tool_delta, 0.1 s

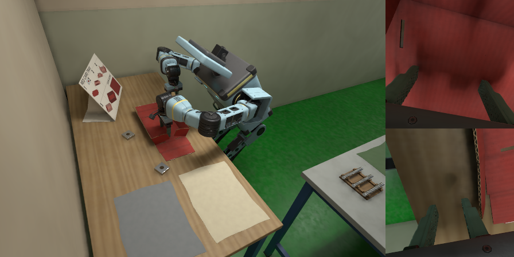R -80 837 1330, 0 100 1, -88 0 -48, 36. L -108 865 1036, 1 100 0, -47 0 88, 92. Base. Camera 1688, 4 63 77, 100 -6 0

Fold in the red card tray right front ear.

L500500502
